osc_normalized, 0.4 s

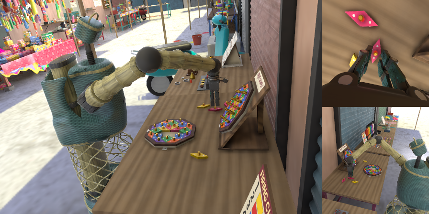R 783 -123 57, -2 1 -100, -7 -100 0, 26. Base. Camera 621 -1534 707, -11 91 -41, 99 5 -15

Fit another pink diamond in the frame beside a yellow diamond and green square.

[-0.001, 0.001, -0.109, -0.012, -0.006, 0.028, 0.53, 0.000, 0.000, 0.000]
